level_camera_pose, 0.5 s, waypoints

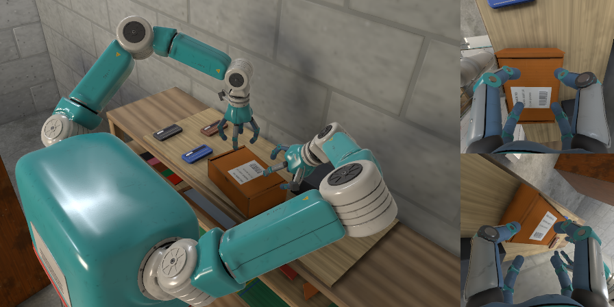R 148 676 826, -48 76 44, -30 -61 74, 67, tips 0 -41 123, 40 0 123, 0 40 123, -40 0 124. L 43 693 998, 3 100 2, 19 -2 98, 68, tips 0 41 124, 40 0 123, 0 -41 124, -41 0 123. Base. Camera 853, 2 60 80, 100 -3 0
R537669456452576544470439574067t500500500i500500500m500500500r500500500 L511673500503600502519498598068t500500500i500500500m500500500r500500500 B500500500

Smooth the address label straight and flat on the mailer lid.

R536663454452576544470439574070t500499500i502500500m500502500r498500500 L498665512502600502519498598069i501500500m500499500r499500500
